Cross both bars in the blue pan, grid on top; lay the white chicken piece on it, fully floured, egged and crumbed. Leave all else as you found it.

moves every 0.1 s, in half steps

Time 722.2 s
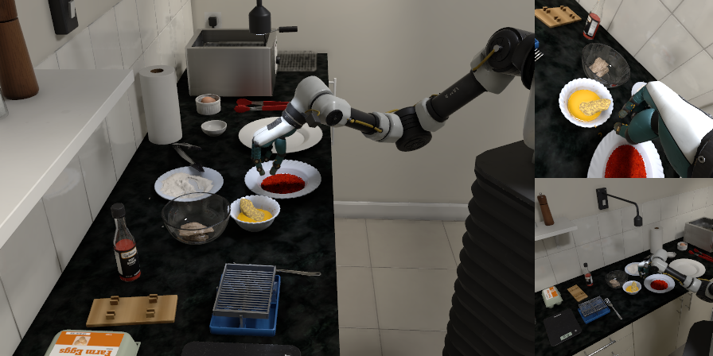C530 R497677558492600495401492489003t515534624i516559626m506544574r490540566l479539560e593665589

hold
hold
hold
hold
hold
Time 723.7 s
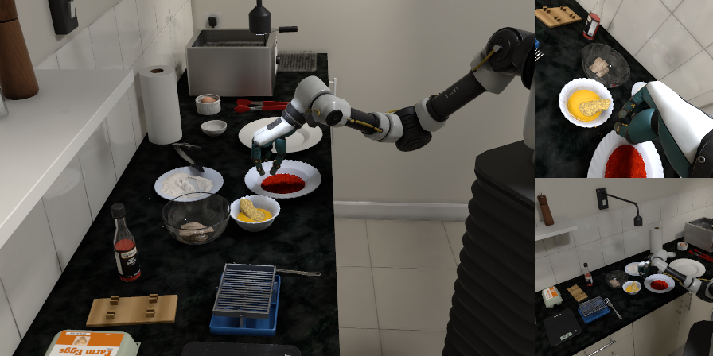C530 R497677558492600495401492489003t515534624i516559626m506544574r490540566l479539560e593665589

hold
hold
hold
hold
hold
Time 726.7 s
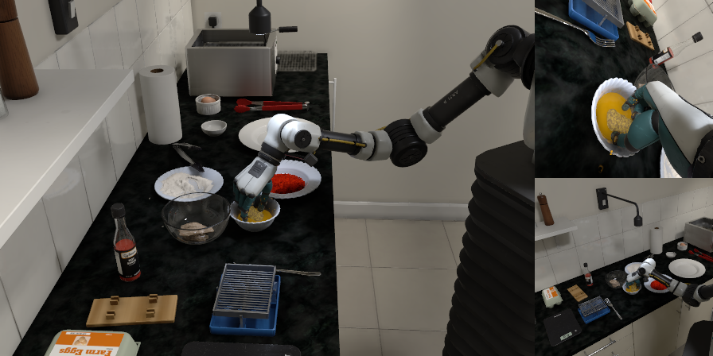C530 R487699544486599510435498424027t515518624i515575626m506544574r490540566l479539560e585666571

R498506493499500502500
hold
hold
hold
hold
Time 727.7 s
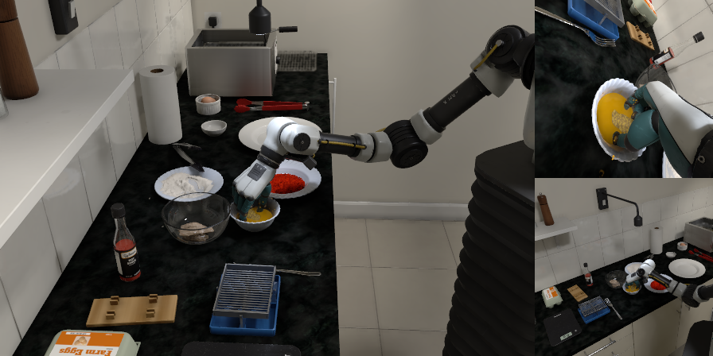C530 R487700543485598509435498424027t515518624i515575626m506544574r490540566l479539560e585666570

Rt501500501
hold
hold
Rt501500500
R502500499499500502500t500507500i500494500
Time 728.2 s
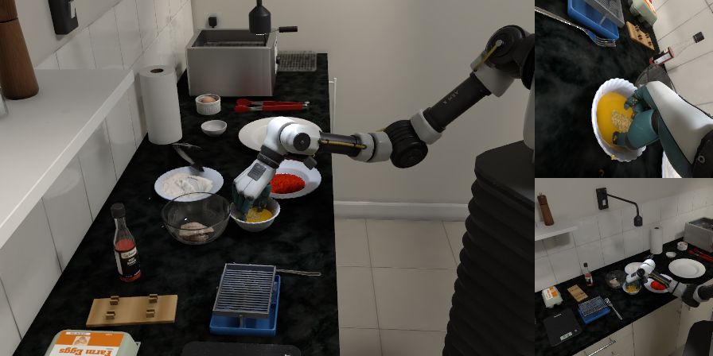C530 R487700543485598510435498424026t515518625i515575626m506544574r490540566l479539560e585666570

R502502499
R505502497498498501500i500494500
R503502497498498501500t500503499
Rt501507499i501493499m500500499r500500499l500500499
Rt501508498i501492498m500500497r500500497l501500497
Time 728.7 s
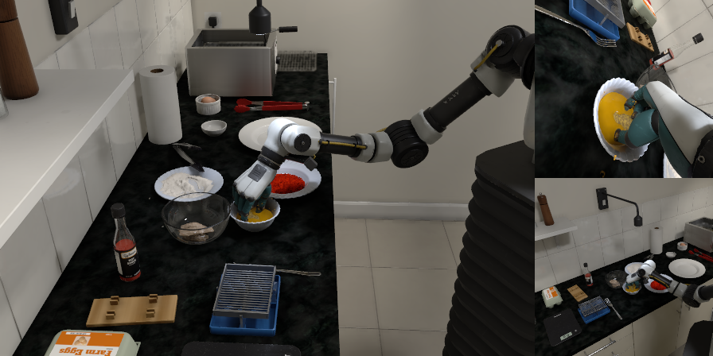C530 R487701543484598508436496423017t514524625i515570626m506543574r490540566l479539560e586667570

Rm500500497
Rm500500497r500500497l501500497
Rm500500497r500500497
Rm500500497l500501498
Rm500500497r500501498
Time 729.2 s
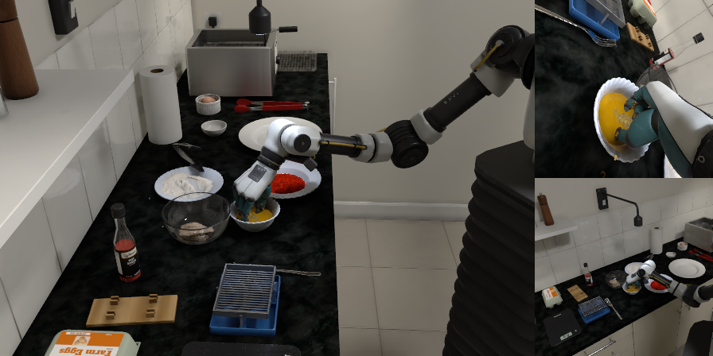C530 R487701543484598508436496423013t514527624i515567625m506544569r490540561l479539555e586667570

R502490499l500501499
R502478499499500498500r500501498l500501499
R504458499495500494500
R506438502492500491500
R508420507490500486500
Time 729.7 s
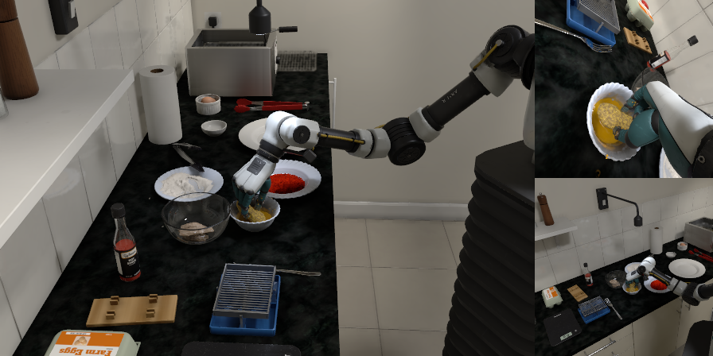C530 R487695542488599505436496423013t515527624i515567625m506544567r490541559l479541554e584665572

R511404512487500481500
R520404525484500478500
R532416545484498476500
R543444572486498479500
R552472591488500484500
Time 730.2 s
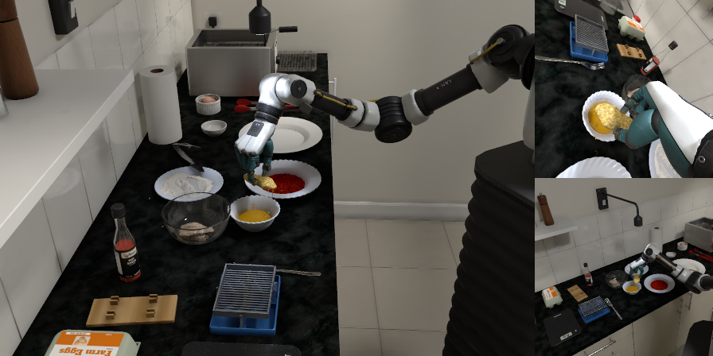C530 R493675551505600493436498423013t515527624i515567625m506544567r490541559l479541554e579654586

R557496601491500487500
R559502602493500488500
R555510594493500489500
R547522585495500490500
R538534574494500492500
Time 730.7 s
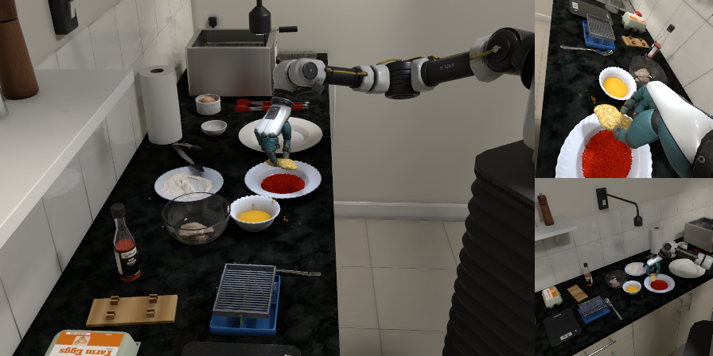C530 R507678575514598487436499424013t515527624i515567625m506544567r490541559l479541554e592639616

R530546566495500494500
R522554559497500495500
R515556548497500495500
R503554539495500494500
R494552527495500494500
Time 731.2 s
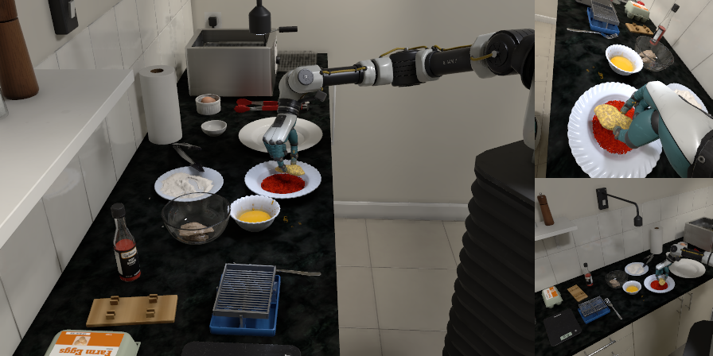C530 R511691589519597483435500424013t515528624i515567625m506544567r490541559l479541554e596636620

R486546519494500492500
R486542512494500492500
R486534510493500489500
R492526506493500489500
R498512499492498491500
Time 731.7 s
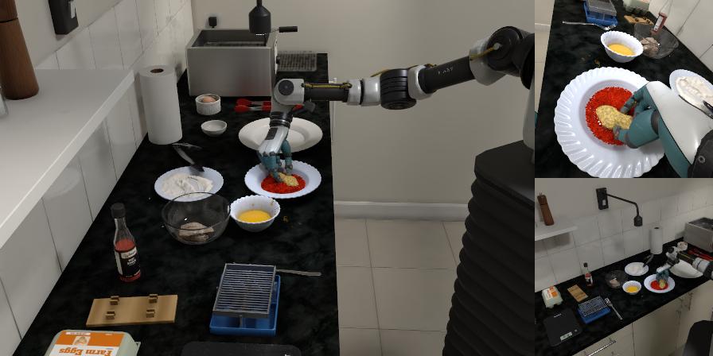C530 R508701593526594477435499424012t515528624i515567625m506544567r490541559l479541554e586645607

R503504497
hold
hold
hold
hold
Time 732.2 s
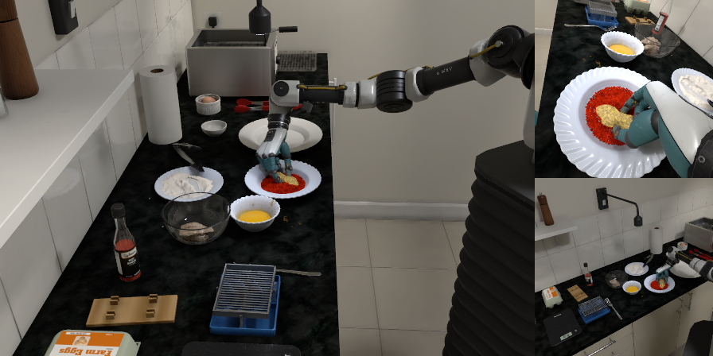C530 R508702592528593475436499423012t516528624i515566625m506544567r490541559l479541554e584645604

R503496497500500500500
hold
hold
hold
hold
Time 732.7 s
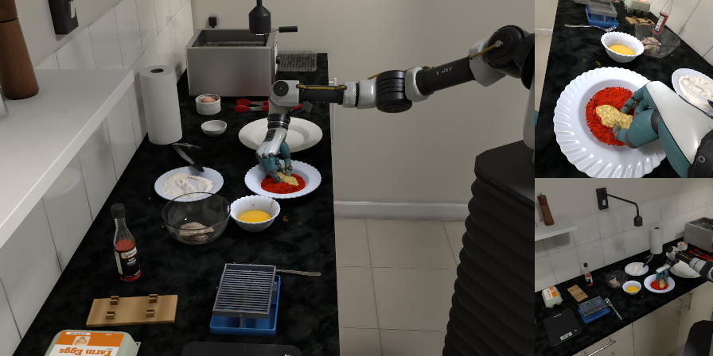C530 R508702592529593475436499423012t516528624i515566625m506544567r490541559l479541554e584645604

Rt500501500i500499500m500500501r500500501l500500501
Rt500494501i500505501m500500502r500500503l500500502
Rt500490501i500510501m500498504r500499504l501498504
Rt499490500i500509500m500500507
Ri500506500r500500502l500499503
